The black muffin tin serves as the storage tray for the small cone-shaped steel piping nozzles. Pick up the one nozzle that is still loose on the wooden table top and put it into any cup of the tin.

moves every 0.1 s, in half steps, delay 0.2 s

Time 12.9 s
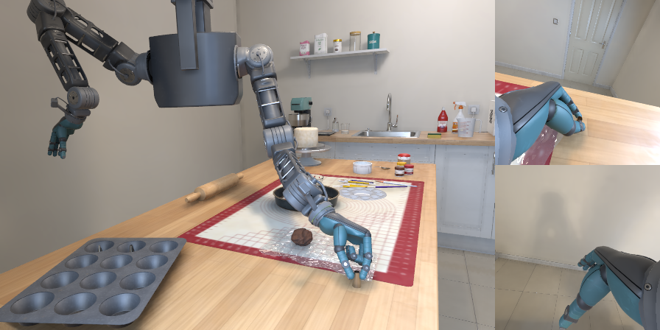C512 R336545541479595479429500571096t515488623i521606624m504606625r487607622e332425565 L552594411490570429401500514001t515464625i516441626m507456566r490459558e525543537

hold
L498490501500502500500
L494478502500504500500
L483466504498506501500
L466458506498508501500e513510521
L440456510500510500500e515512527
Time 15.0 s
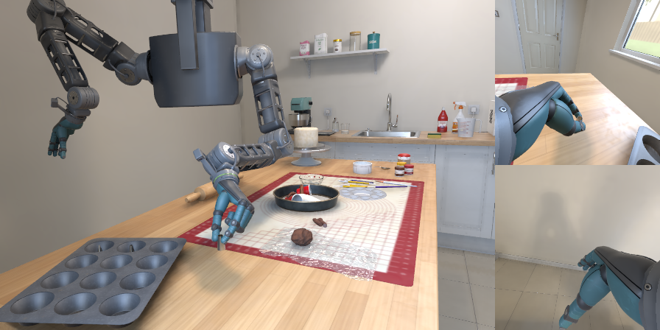C512 R335545541479595479429500571096t515488623i521606624m504606625r487607622e332425564 L475578424460575447421500561001t516464625i516441626m507455564r490458558e522546542

L395510516509516492500e472474455
L402512516509516492500t500491497e457480466
L418516512509514492500e452488478
L433516511508510493500e454490487
L456516507505506496500
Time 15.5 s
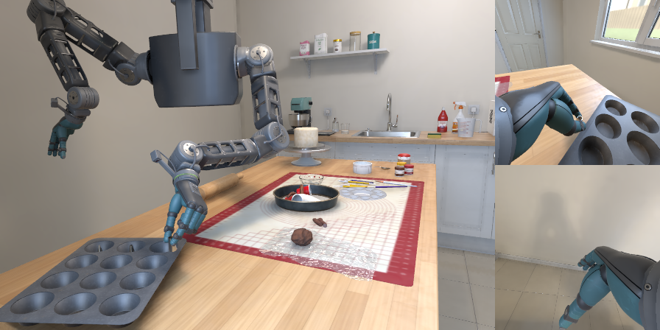C512 R336545541479595479429500571096t515488623i521606624m504606625r487607622e332425564 L451580428459581458429500570001t516464625i516441626m507455564r490458558e514540532

L474514504503504497500
L491512502
hold
hold
hold
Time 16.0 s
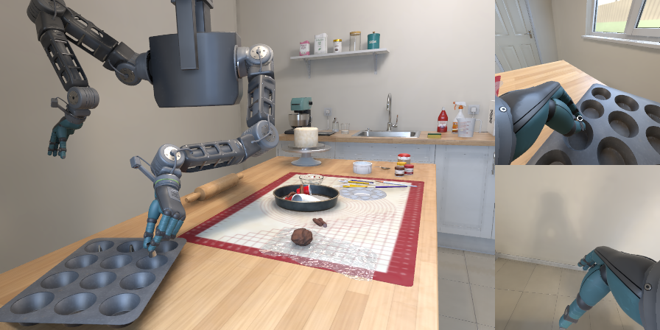C512 R336545541479595479429500571096t515488623i521606624m504606625r487607622e332425564 L443584429460584463432500573001t516464625i516441626m507455564r490458558e509539531

hold
L500504500
L498510501
L497512503
L497512503
L497512503
L497512503
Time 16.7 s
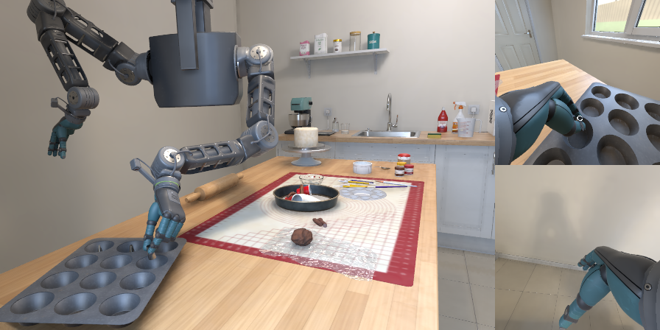C512 R336545541479595479429500571096t515488623i521606624m504606625r487607622e332425564 L443585430460584463432500573001t516464625i516441626m507455564r490458558e508540531

L497512503
L497512503
L497512503
L497512503
L498512501
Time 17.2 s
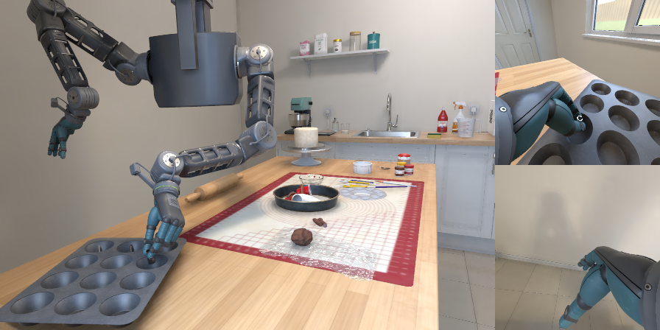C512 R336545541479595479429500571096t515488623i521606624m504606625r487607622e332425564 L442588430460584463432500573001t516464625i516441626m507455564r490458558e507540532

L500512500
L500512500
L500512500500502500500
L500512500
L500512500
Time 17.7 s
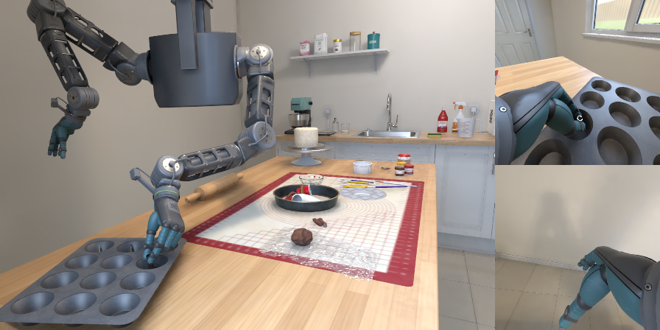C512 R336545541479595479429500571096t515488623i521606624m504606625r487607622e332425564 L442592430460584463432500574001t516464625i516441626m507455564r490458558e506540532

L500512500
L500512500
L500508500
L500500500
Lt499495498
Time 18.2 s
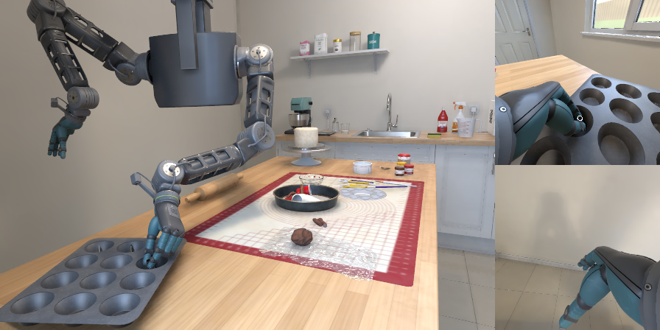C512 R336545541479595479429500571096t515488623i521606624m504606625r487607622e332425564 L442594430460584463433500574000t516460624i517446625m507455564r490458558e506540532

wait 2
Lt500496499
hold
L500498500
L500484500t500501500i500500499m500500502r500500501
L501468502t500509501i499492501m500503504r500501505
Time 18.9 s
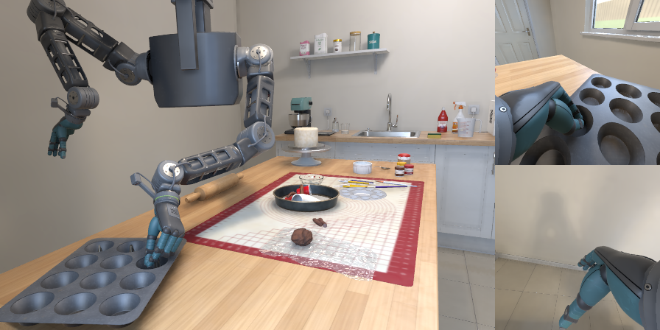C512 R336545541479595479429500571096t515488623i521606624m504606625r487607622e332425564 L442594430460584463433500574000t516459623i517447625m507455564r490458558e506540532

L505446506497498503500t499515501i498486501m500501508
L512432511495498507500i498486501r500501506
L523418520491500511500t500508500m500500505r500501505
L533410529488500513500m500500502e565516523
L540416534486500515500m500500502
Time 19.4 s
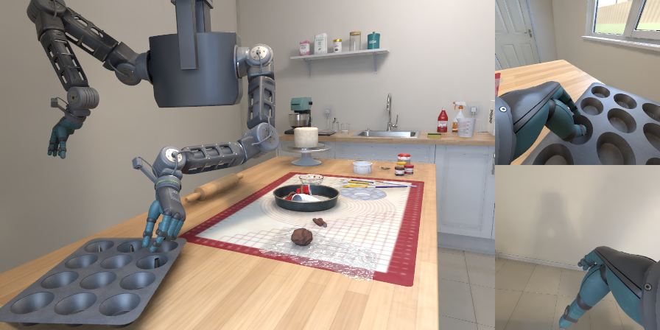C512 R335545541479595479429500571096t515488623i521606624m504606625r487607622e332425565 L444580432457581460432500573014t515473624i515433625m507456572r490460565e512542535

L537432534488500513500t500501500
L533452529491500511500
L525464523492500509500
L516480513
hold
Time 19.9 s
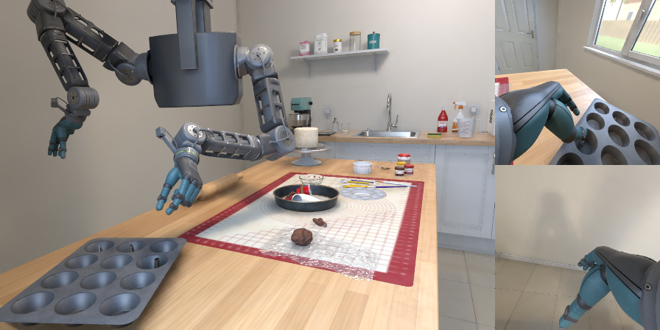C512 R336545541479595479429500571096t515488623i521606624m504606625r487607622e332425565 L452564440449572453432500573015t515474624i515432625m507457574r490460566e525545542

hold
hold
hold
hold
hold
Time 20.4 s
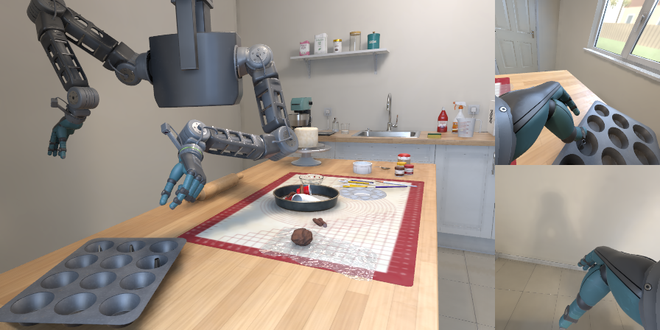C512 R336545541479595479429500571096t515488623i521606624m504606625r487607622e332425565 L453563441448571452432500573015t515474624i515432625m507457574r490460566e526546543

hold
hold
hold
hold
hold
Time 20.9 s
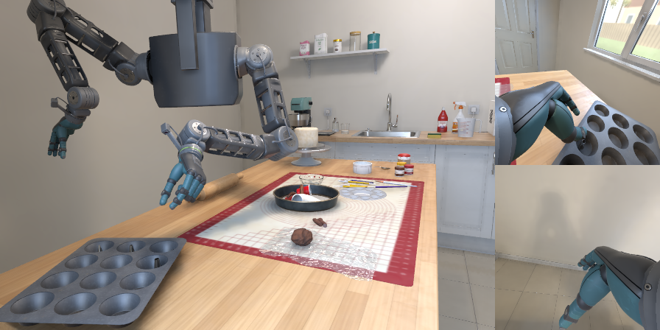C512 R336545541479595479429500571096t515488623i521606624m504606625r487607622e332425565 L453563441448571452432500573015t515474624i515432625m507457574r490460566e526546543

done
